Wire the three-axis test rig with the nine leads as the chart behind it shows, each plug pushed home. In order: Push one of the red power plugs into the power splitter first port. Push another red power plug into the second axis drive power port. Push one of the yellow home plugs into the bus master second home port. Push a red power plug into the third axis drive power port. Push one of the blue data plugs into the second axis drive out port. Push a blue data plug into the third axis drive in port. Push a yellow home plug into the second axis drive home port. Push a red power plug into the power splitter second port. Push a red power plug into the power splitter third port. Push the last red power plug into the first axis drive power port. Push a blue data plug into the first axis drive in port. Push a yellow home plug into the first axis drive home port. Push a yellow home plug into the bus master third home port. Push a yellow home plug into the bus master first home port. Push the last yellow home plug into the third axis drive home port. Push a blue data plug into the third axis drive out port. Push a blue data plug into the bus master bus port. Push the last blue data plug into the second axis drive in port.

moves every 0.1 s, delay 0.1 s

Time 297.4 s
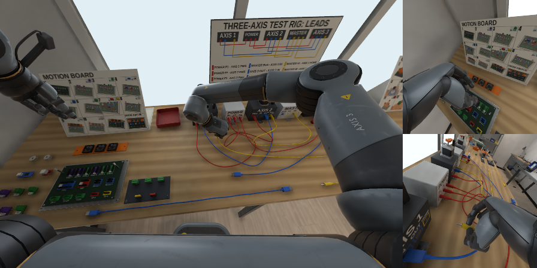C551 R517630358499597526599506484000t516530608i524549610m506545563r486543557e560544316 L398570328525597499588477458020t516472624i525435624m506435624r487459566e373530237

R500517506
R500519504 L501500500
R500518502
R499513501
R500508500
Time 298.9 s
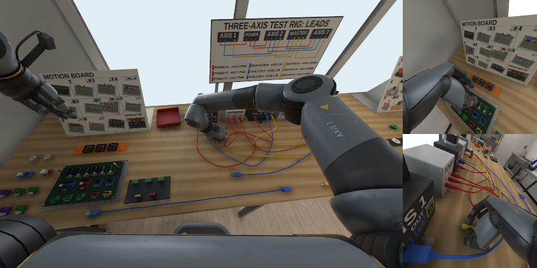C551 R516640361499597526598506484002t517529608i524550610m506545563r486543557e557550317 L398570329525597499588477458020t516472624i525435624m506435624r487459566e373530237

Rt500496500i501503500
Rt500491501i501515499m500499505r500499504
Rt501491500i502520498m500498507r500498506
Rt501493500i502520498m500498507r500498507
Ri501513498m500500506r500499505
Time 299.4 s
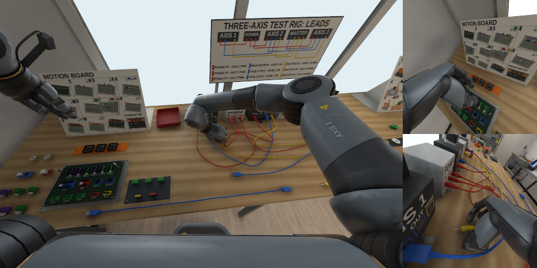C551 R516641361499597526598506484018t517520608i526566609m506543569r487541561e557550317 L398570328525597499588477458020t516472624i525435624m506435624r487459566e373530237

Rt500504500i500500501m500501505r500500505
Rt500504500i500497501r500500503
Rt500504500
Rt500504500i500496501
Ri500496501
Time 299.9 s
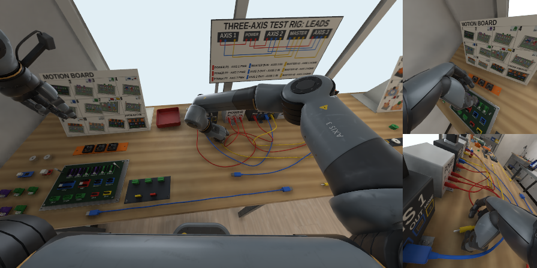C551 R516641361499597526599506484018t517523607i526570608m506544575r487540567e557550317 L398570328525597499588477458020t516472624i525435624m506435624r487459566e373530237

R499500500500497500500
R498500500500492500500t500502500
R497500501500489500500t500500499i500498499
R496500501500487500500t500504498i499494497m500500498r500500498
R496500501500487500500t501509497i499490496m500500497r500500497
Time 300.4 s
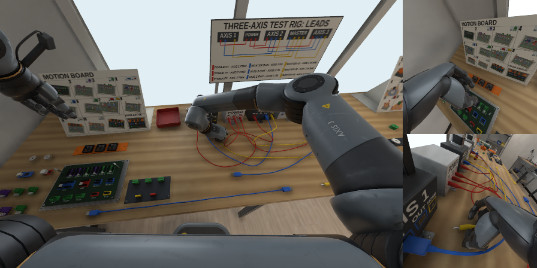C551 R515641361496597526600505496012t518526607i526565608m506544575r487540567e558548317 L398570328525597499588477458020t516472624i525435624m506435624r487459566e373530237

R498500500500487500500
R499500500500489500500t499498502i500505503m500500502r500500502
Rt499494502
Rt499493502i501508503
Rt500497501
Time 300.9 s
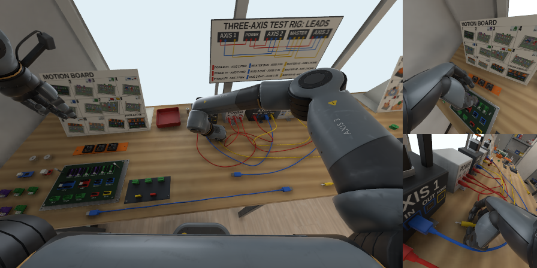C551 R514641361492597524599505513009t517528607i525564608m506544575r487540567e559546317 L398570328525597499588477458020t516472624i525435624m506435624r487459566e373530237

hold
hold
R500501501t500504500i500496500
Rt500505500
Ri500495500
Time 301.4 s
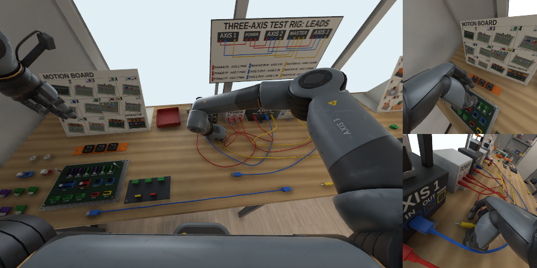C551 R514641361492597525599505513008t517529607i525563609m506544575r487540567e559547317 L398570328525597499588477458020t516472624i525435624m506435624r487459566e373530237

Ri500495500
Ri500495500
Rt500501500i500495500
Rt500502500i500495500
Rt500503500i500495500
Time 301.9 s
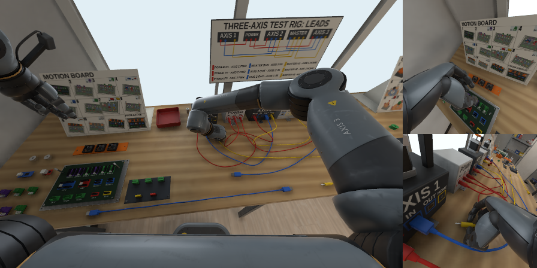C551 R514641361492597524599505513002t518532607i525556609m506544575r487540567e559547317 L398570328525597499588477458020t516472624i525435624m506435624r487459566e373530237

Rt500499500i500499500
Rt500503499i500497498m500500499r500500499
Rt501507497i500494496m500500497r500500497
Rt501509497i500492496
Rm500500497r500500497
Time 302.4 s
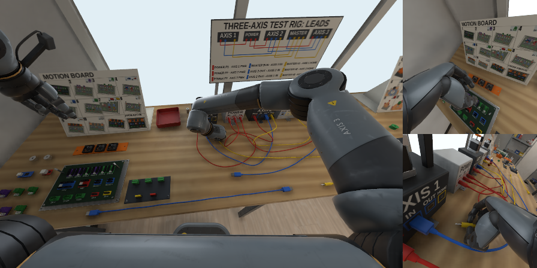C551 R514641361492597524599505513000t517533607i525554608m506544573r487540565e559547317 L398570328525597499588477458020t516472624i525435624m506435624r487459566e373530237

R500500500m500500497r500500497
Rm500500497r500500497
Rt501509497i499492496m500500497r500500497
R500497500t501510496i499491495m500500497r500500497
R500494500t502511495i499490494m500500497
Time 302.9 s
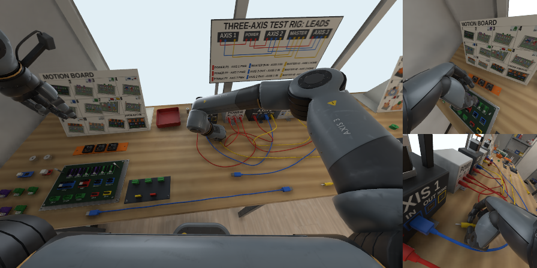C551 R514640361492597524599505513000t516534607i525553609m506544568r487540560e559546317 L398570328525597499588477458020t516472624i525435624m506435624r487459566e373530237

R501490497499504502500t502510496i499491495m500500497r500501497
R503487493498509504500t502506498i499494497m500500497
R505482488496515506500t502505498i500495497m500500497r500501498
R506479484495518508500m500501498r500501499
R506479484495518508500t502506498r500501499
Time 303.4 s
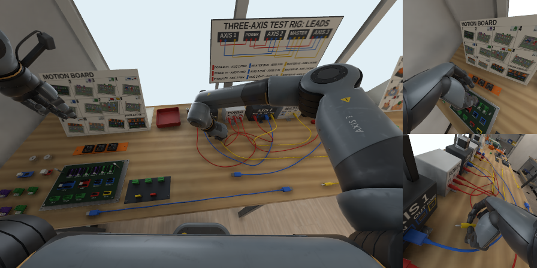C551 R516632356488597522599514493000t516534607i525554609m506544564r487542557e566543315 L398570328525597499588477458020t516472624i525435624m506435624r487459566e373530237

R506481486495516506500t502507497i500493496r500501499
R504486490496512504500t502508497i499492496
R502492494498507503500t502509496i499491495
Rt502508497i499492496
Rt502506498i500495497
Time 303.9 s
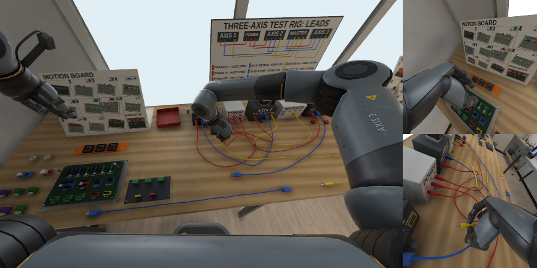C551 R517626352484597520594521474000t516534607i524553609m506545563r486543556e572541314 L398570328525597499588477458020t516472624i525435624m506435624r487459566e373530237

hold
hold
R500500500500501500500
hold
hold
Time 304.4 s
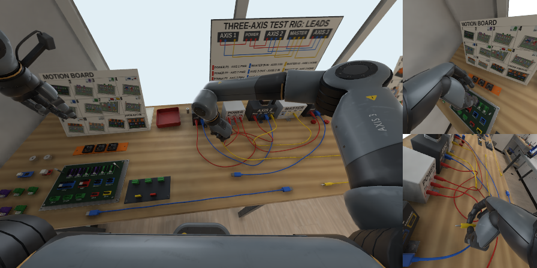C551 R517626352484597520594521474000t516534608i524553609m506545563r486543556e571541314 L398570328525597499588477458020t516472624i525435624m506435624r487459566e373530237

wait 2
R499503512500506500500
R498507524501511500500
R497510532501508500500
R496511534t502507497i499493496
R497508530t502509496i499492495
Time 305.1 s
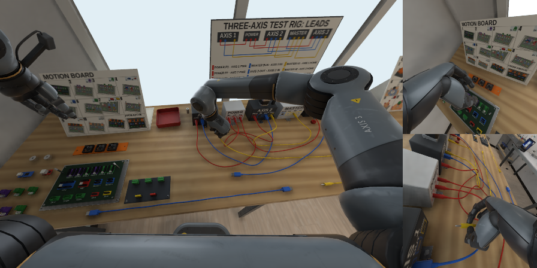C551 R516629362487597521591520464000t516534608i524553609m506545563r486543556e564547316 L398570328525597499588477458020t516472624i525435624m506435624r487459566e373530237

R498505525t502510496
R498503518t502511495i499491494
R499501512t503511495i499490493
R499500508
R499500506t503508496i499493495
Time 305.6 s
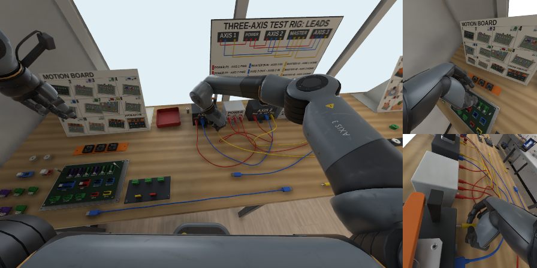C551 R515632373487597522591521464000t515535607i524553609m506545563r486543556e558550317 L398570328525597499588477458020t516472624i525435624m506435624r487459566e373530237

R499500504t503505498i500495497
R500500504
hold
hold
Rt502506497i499494496
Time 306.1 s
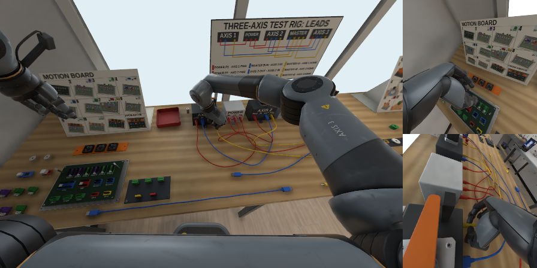C551 R515632375487597522591521464000t516534608i525554609m506545563r486543556e556550317 L398570329525597499588477458020t516472624i525435624m506435624r487459566e373530237

hold
Rt502508496i499492495
R500500502t503513494i499488492m500500501r500500501
R499500503t504517491i499484489
R499500503t505518490i499483488
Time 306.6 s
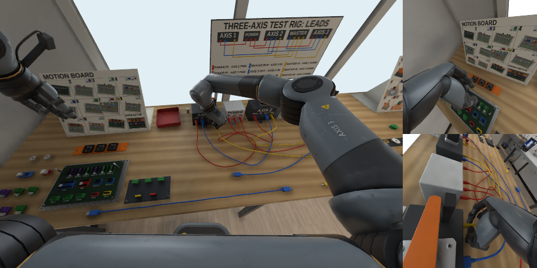C551 R515632375487597522591521464000t515535607i525554609m506545564r486543557e556550317 L398570329525597499588477458020t516472624i525435624m506435624r487459566e373530237

R498501505t506519490i499482487m500500499
R497501506t506518490r500500499
R497500507
R497500508
R497500509
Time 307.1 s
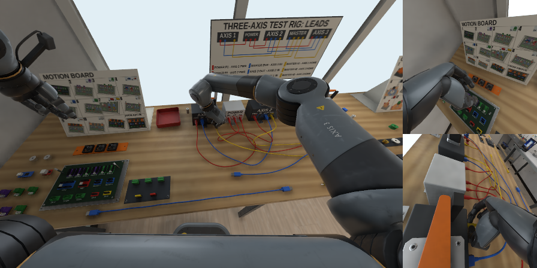C551 R514632377487597522591521464000t514537607i525554609m506545563r486543556e553552317 L398569329525597499588477458020t516472624i525435624m506435624r487459566e373530237

R497500511 L499500501
R497500512
R497500512
R496500510
R497500510
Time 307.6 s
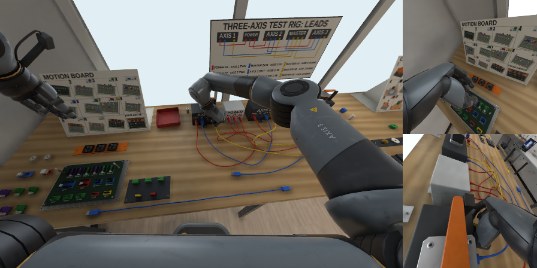C551 R514632380487597522591520464000t512539606i525554609m506545563r486543556e550553318 L397569329525597499588477458020t516472624i525435624m506435624r487459566e373531238

R497500510 L499502503
hold
hold
hold
R498500506t505508496i499490494
R499499503t501500500i500499500
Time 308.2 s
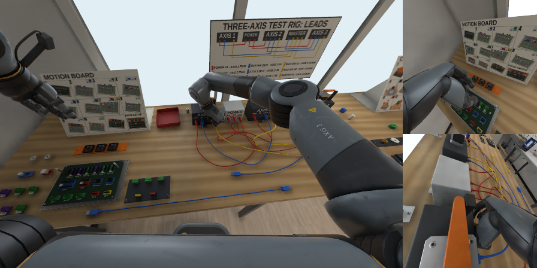C551 R514632380487597522591521464000t511539606i525554609m506545563r486543556e550553318 L397569329525597499588477458020t516472624i525435624m506435624r487459566e373531238

R500499502t500499500i500501500
R501499501t500498500i500501500
R501500500t500497500i500501499 L501500501
Rt501497500i500502499
Rt504492501i501507499m500499504r500499504
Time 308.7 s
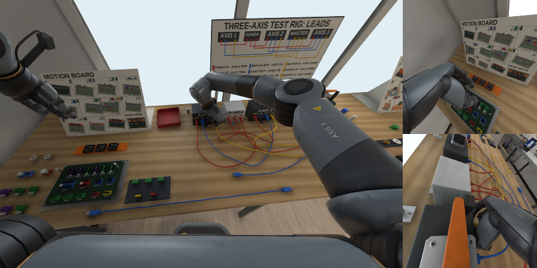C551 R514632379486597522591521464000t510536606i525557609m506545563r486543556e552552317 L398569328525597499588477458020t516472624i525435624m506435624r487459566e373530237

R501500501t506491502m500498507r500499505 L500500501
Rt507491502i500504500m500499508r500500506
R502496497500500500500t508490501i500503500m500500507r500499506
R503491490500498500500t509491501i500503500m500500505r500499505
R504485480499496500500t507492501m500500503
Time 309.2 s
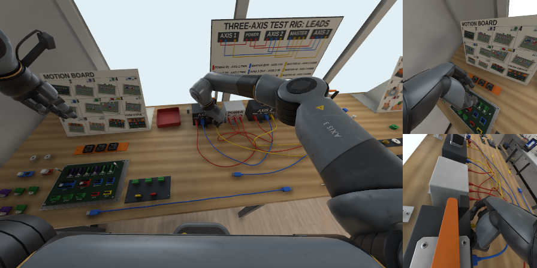C551 R515630377486596523592521466013t518525607i526564609m506544573r487541564e556550317 L398570329525597499588477458020t516472624i525435624m506435624r487459566e373530237

R506480469500493500500t505495500r500499502 L500500499
R509477458500491499500t498503500
R511478450500489498500t496506500m500500501
R514483446501489497500t495506500
R516491444501489497500
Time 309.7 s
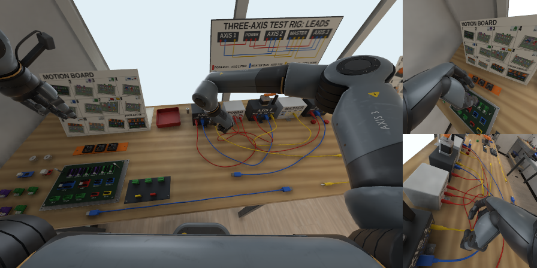C551 R520620355485596523597520483013t518525608i526566609m506543575r487540566e574537313 L398570328525597499588477458020t516472624i525435624m506435624r487459566e373530237

R517497443500490496500e525482487
R518501442500490496500
R518502443501490495500
R518502443501490495500
R518503442501490495500
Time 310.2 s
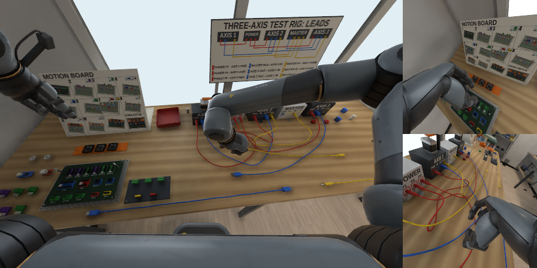C551 R529620325487596523599513502012t517527607i526566609m506543575r487540566e585530306 L398569328525597499588477458020t516472624i525435624m506435624r487459566e373530237

R518503443501491496500
R517503448501491496500
R514502457501493496500
R510502469501495497500
R506501481500497498500
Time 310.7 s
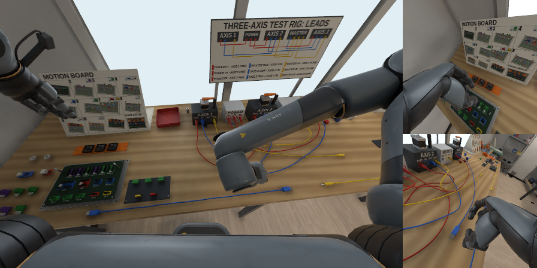C551 R537621300490596525598506517012t517527607i526566609m506543575r487540566e586530306 L398569328525597499588477458020t516472624i525435624m506435624r487459566e373530237

R503500489499498499500
hold
hold
hold
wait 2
R499501500
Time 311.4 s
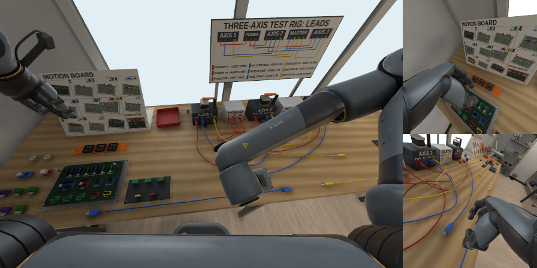C551 R538621297490597524598506519012t517527607i526566609m506543575r487540566e586531306 L398569328525597499588477458020t516472624i525435624m506435624r487459566e373530237

hold
hold
hold
B500500499
B499500494
B497500487
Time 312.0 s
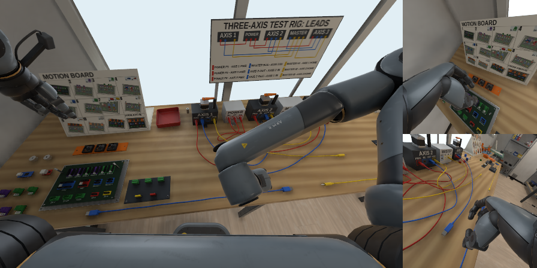C551 R538621297490597523598506519012t517527607i526566609m506543575r487540566e586531306 L398569328525597499588477458020t516472624i525435624m506435624r487459566e373530237

B496500477
R501500499 L502499500 B495500469
B493500463
B492500457
L500500500 B491500451
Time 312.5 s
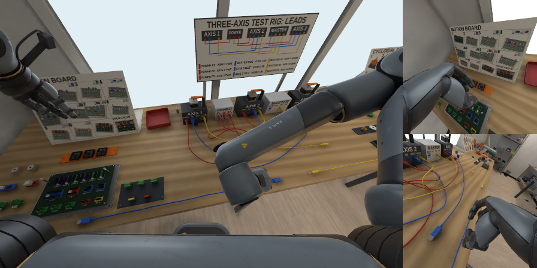C551 R538621297490597523598506519012t517527607i526566609m506543575r487540566e585531306 L398569329525597499588477458020t516472624i525435624m506435624r487459566e373530237

B490501444
R501500499 B489501439
B488501433
B487501429
L501500500 B486501424
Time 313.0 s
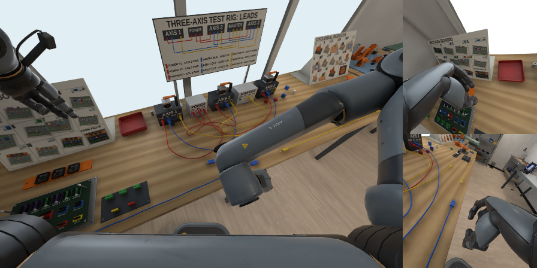C551 R538621297490597523598506519012t517527607i526566609m506543575r487540566e586531306 L398570329525597499588477458020t516472624i525435624m506435624r487459566e373530237

B485501421
B484501417
B484501414
B484502412
L501499500 B484502412
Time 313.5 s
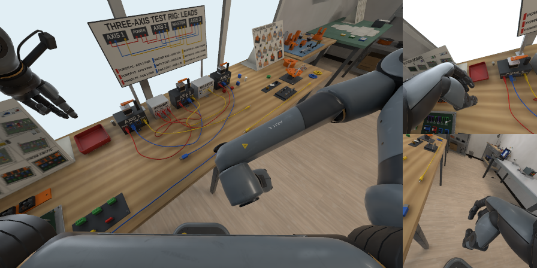C551 R538621297490597523598506519012t517527607i526566609m506543575r487540566e586531306 L398570329525597499588477458020t516472624i525435624m506435624r487459566e373530238

B484502411
B484502412
B484502412
B484502415
B484502417
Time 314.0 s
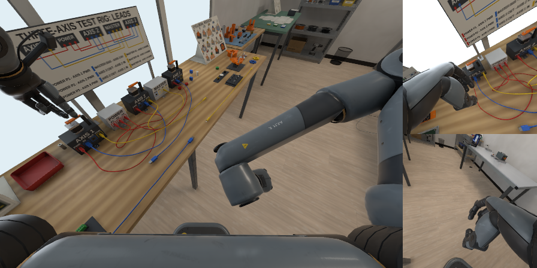C551 R538621297490597523598506519012t517527607i526566609m506543575r487540566e586531306 L398569329525597499588477458020t516472624i525435624m506435624r487459566e373530238

B485502420
L499500499 B486501423
B486501428
B487501432
B488501436
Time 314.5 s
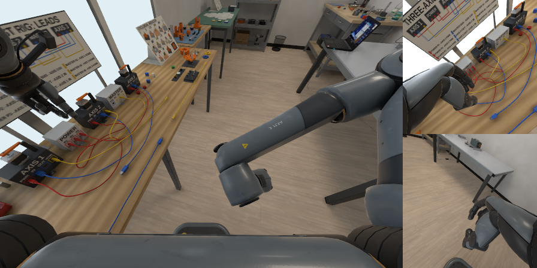C551 R538621297490597523598506519012t517527607i526566609m506543575r487540566e586531306 L398569329525597499588477458020t516472624i525435624m506435624r487459566e373530237

B489501442
B490501448
B491501454
L499500499 B493501460
L499500499 B494501467
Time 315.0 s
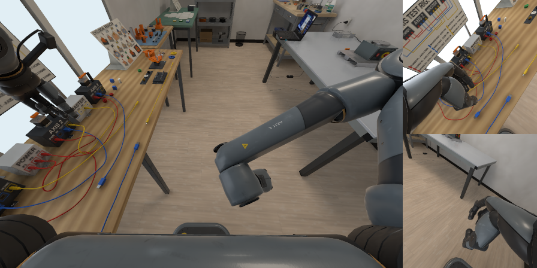C551 R538621297490597524598506519012t517527607i526566609m506543575r487540566e586531306 L398569329525597499588477458020t516472624i525435624m506435624r487459566e373530237

B495501474
R499500501 B496501481
B498501488
L499500499
B502501499
